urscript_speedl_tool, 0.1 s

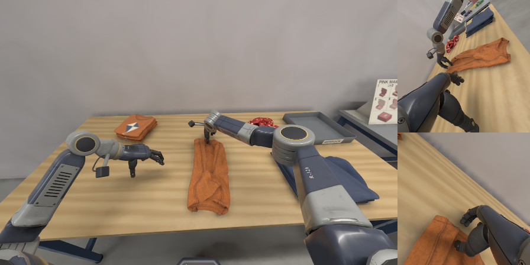R 52 548 587, 0 100 -3, 1 3 100, 41, tips 15 19 124, 23 75 125, 7 75 126, -10 40 66, -21 39 59. L -208 463 319, 6 100 4, -86 7 -50, 96, tips 15 12 123, 24 -106 124, 7 -107 125, -10 -40 66, -22 -39 60. Base. Head 0 40. Camera 1386, 0 65 76, 100 0 0

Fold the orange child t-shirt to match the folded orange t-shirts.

speedl(in_tool([0.000, 0.000, 0.000, 0.00, 0.00, 0.00]), a=5) # right
rq_move(146) # right
set_thumb([0.000, 0.000, 0.000]) # right
set_index([0.000, 0.000, 0.000]) # right
set_middle([0.000, 0.000, 0.000]) # right
set_ring([0.000, 0.000, 0.000]) # right
set_little([0.000, 0.000, 0.000]) # right
speedl(in_tool([0.000, 0.000, 0.000, 0.00, 0.00, 0.00]), a=5) # left
rq_move(0) # left
set_thumb([0.000, 0.000, 0.000]) # left
set_index([0.000, 0.000, 0.000]) # left
set_middle([0.000, 0.000, 0.000]) # left
set_ring([0.000, 0.000, 0.000]) # left
set_little([0.000, 0.000, 0.000]) # left
set_base([0.000, 0.000, 0.00])
set_head([0.00, 0.00])
